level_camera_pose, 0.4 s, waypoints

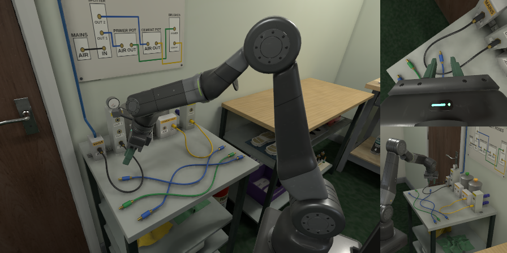R -199 465 607, -42 90 -5, -14 0 99, 34. Camera 1398, 2 48 88, 100 -4 0
R450616402458590495486500599034

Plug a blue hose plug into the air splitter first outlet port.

R451625399460591488472500596034
